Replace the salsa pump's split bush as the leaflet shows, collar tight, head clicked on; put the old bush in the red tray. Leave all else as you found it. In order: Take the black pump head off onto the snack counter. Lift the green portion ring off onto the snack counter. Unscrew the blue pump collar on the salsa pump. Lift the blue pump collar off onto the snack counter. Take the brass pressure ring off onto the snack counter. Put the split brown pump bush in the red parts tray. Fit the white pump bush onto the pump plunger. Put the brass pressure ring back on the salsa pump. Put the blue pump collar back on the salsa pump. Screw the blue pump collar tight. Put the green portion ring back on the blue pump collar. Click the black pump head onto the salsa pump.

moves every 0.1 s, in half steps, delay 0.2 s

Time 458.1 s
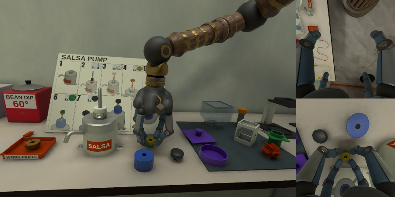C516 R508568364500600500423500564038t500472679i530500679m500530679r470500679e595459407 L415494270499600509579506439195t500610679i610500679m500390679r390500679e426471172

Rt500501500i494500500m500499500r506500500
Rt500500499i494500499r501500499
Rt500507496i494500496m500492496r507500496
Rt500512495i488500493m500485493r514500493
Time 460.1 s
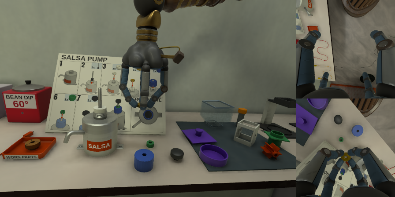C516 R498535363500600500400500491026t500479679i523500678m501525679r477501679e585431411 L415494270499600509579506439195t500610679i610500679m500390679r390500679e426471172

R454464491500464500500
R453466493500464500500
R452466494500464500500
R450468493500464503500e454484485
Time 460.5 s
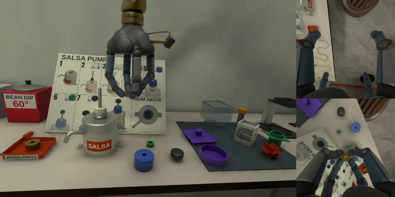C516 R488527362500600500407500464026t500479679i523500678m500525679r477500679e576425409 L415494270499600509579506439195t500610679i610500679m500390679r390500679e425471172

R450470490500464503500e457480485
R451472491501464501500
R451478491500466500500
R453486493500468500500
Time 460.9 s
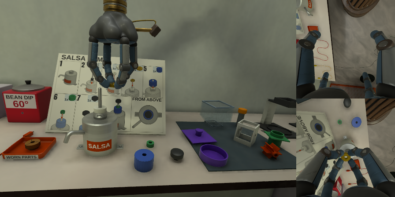C516 R478521360500600500418500442026t500479679i523500678m500525679r477500679e567421407 L415494270499600508579506439195t500610679i610500679m500390679r390500679e426471172

R471504496501474501500
R491518498500480503500
R501516499499488501500
hold
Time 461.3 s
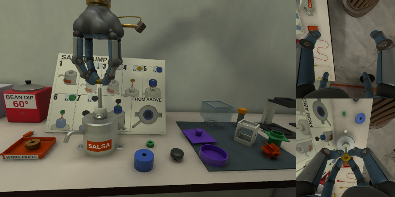C516 R468519359500600500436500423026t500479679i523500678m500525679r477500679e558421403 L415495270499600509579506439195t500610679i610500679m500390679r390500679e426471172

R503500500
hold
hold
hold
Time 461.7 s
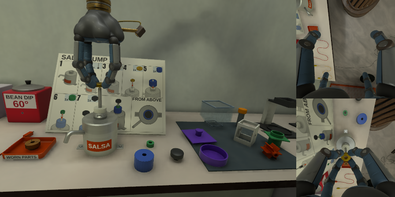C516 R468521359500600500439500421026t500479679i523500678m500525679r477500679e558423403 L415494270499600509579506439195t500610679i610500679m500390679r390500679e426471172

R501504501
R501512501
R503520500e488508495
R503526500
R501538499m500481490r518500490
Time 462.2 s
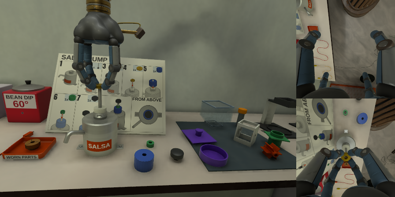C516 R467523359500600500439500421026t500479679i523500678m500525679r477500679e558424403 L415494270499600509579506439195t500610679i610500679m500390679r390500679e426471172

R501548499
R504542498
R503528500
R504522498e491510495
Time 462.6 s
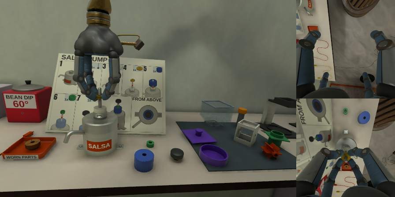C516 R467531359500600500439500421026t500479679i523500678m500525679r477500679e557429402 L415494270499600509579506439195t500610679i610500679m500390679r390500679e425471172

R503518497t500509495i487502493m499485493r514499493
R503510500t500503499i496501498m500495498r505500498
Rt500499500i501500500m500501500r499500500
Rt500499500i501500500m500501500r499500500
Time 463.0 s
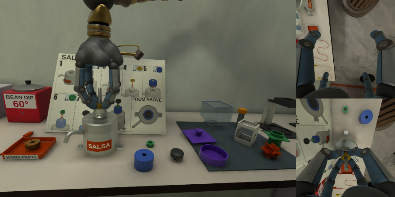C516 R467537359500600500439500421026t500479679i523500679m500525679r477500679e556431402 L415494270499600509579506439195t500610679i610500679m500390679r390500679e426471172

R503500500t500498500i501500500m500501500r498500500
Rt500498500i502500500m500502500r498500500
Rt500493499i506500499m500505499r495500499
Rt500492500i507500500m499508500r493500500
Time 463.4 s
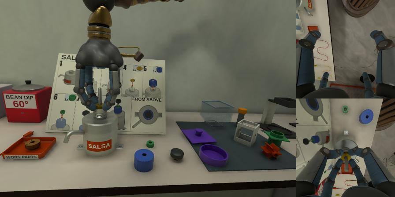C516 R467537359500600500439500421030t500477679i525500679m501527679r474501679e556432402 L415494270499600509579506439195t500610679i610500679m500390679r390500679e426471172

Rt500494500i505500500m499504500r495499500
R503496500500498500500m499500500
R503482500500488500500m500498500
R501466499500476500500
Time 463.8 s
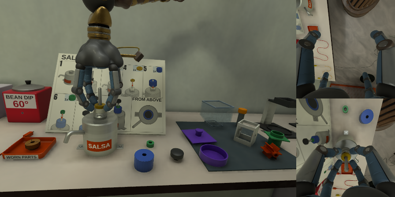C516 R467538359500600500439500421044t500469679i531500679m500533679r468500679e556432402 L415494270499600509579506439195t500610679i610500679m500390679r390500679e426471172

R501456499501468501500
R504454498500466500500
R504454498500466500500e497466500
R501454499500466500500
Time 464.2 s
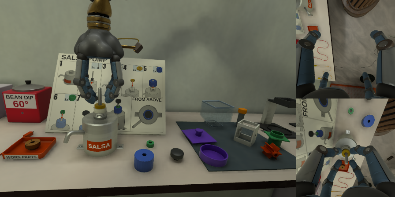C516 R467530359500600500455500411043t500469679i531500679m500532679r468500679e557428402 L415494270499600509579506439195t500610679i610500679m500390679r390500679e426471172

R503456497500466500500
R508460497500466500500t500497500i502500500m500502500r498500500
R522474490500466500500t500492500i508500500m500508500r492500500
R533490484500466500500t500488500i512500500m500512500r488500500
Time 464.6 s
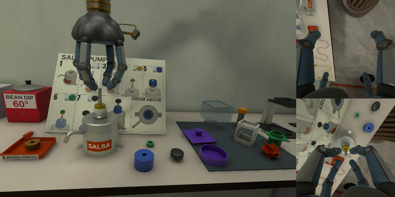C516 R467521359500600500480500402043t500469679i531500679m500532679r468500679e558422403 L415494270499600509579506439195t500610679i610500679m500390679r390500679e425471172

R539506481500466500500e512498505
R539516478500466500500e512500505
R537520480500466500500e512508505
R537520482500466497500e512512505
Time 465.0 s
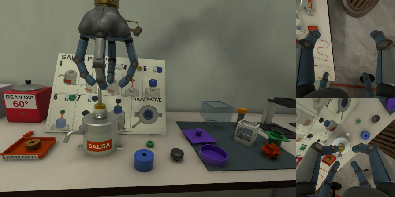C516 R473519356500600500503500400064t500458679i541500679m500541679r458500679e561419404 L415494270499600509579506439195t500610679i610500679m500390679r390500679e426471172

R536520481499466499500e509506502 Le497496500
R537522480500466500500
R537520480500466500500
R539522481500466500500
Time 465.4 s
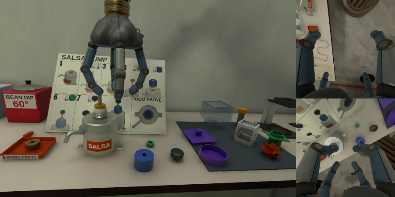C516 R481525351500600500532500405067t500456679i544500679m500544679r456500679e564421406 L415494270499600509579506439195t500610679i610500679m500390679r390500679e425471172

R537520482500466500500
R536524481500466500500
R533526481500466500500e501506501
R532526483500466500500e499502501
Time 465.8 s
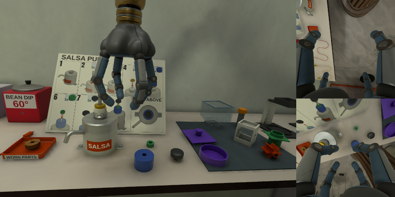C516 R489530347500600500556500417067t500456679i544500679m500544679r456500679e567422407 L415494270499600509579506439195t500610679i610500679m500390679r390500679e425470171

R530528484500466500500
R530530484500466500500
R528534487500466500500
R525536487500466500500
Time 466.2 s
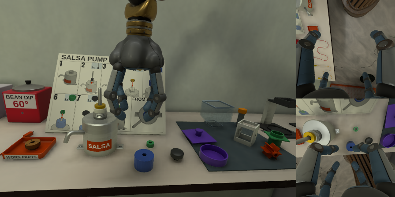C516 R495536344500600500576500435067t500456679i544500679m500544679r456500679e567424407 L415494270499600509579506439195t500610679i610500679m500390679r390500679e425471172

R522536488500466500500
R519538490500466500500
R517540493500466500500
R512542495500466500500e487514494
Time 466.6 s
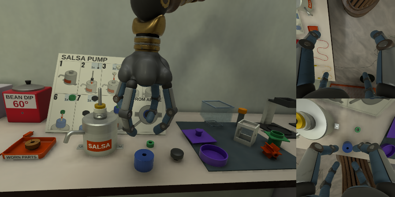C516 R500544341500600500590500457067t500456679i544500679m500544679r456500679e567427407 L415494270499600509579506439195t500610679i610500679m500390679r390500679e425471172

R510542495500466500500e483512492
R506542497500466500500e484514494
R504536498500470500500e487516494
R503528500500476500500e490508496
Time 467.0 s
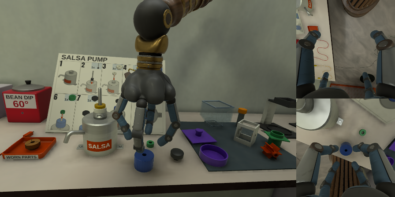C516 R502554340500600500598500482067t500456679i544500679m500544679r456500679e564430405 L415495270499600509579506439195t500610679i610500679m500390679r390500679e426470171

R503518500499486501500e491506495
hold
hold
hold
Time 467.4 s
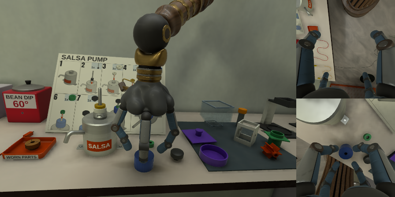C516 R502560340500600500600500497067t500456679i544500679m500544679r456500679e562433404 L415494270499600509579506439195t500610679i610500679m500390679r390500679e426470172

R503514500
R503528500
R501532499
R503530500t500504500i498500500m500496500r503500500
R504526498t500506500i495500500m500494500r505500500
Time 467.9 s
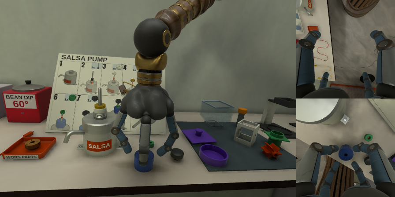C516 R502562340500600499600500497067t500456679i544500679m500544679r456500679e562435404 L415494270499600509579506439195t500610679i610500679m500390679r390500679e426470171

R503518500t500506500r505500500
R501508499501498501500t500506500i495500500m500494500r505500500
R501500499501496501500t500506500i495500500m500494500r505500500
R503498500500496500500t500506500i495500500m500494500r505500500
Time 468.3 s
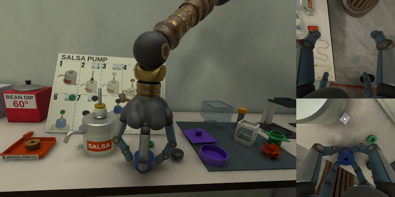C516 R502569340500600500600500497057t500462679i540500679m500539679r460500679e561440403 L415494270499600509579506439195t500610679i610500679m500390679r390500679e426470171

Rt500501499i495500500m500499499r505500500
Rt500500499i500499500r505500500
Rt500508497i491500497m500488496r508500497
Rt500521491i475500487m500471487r525500487
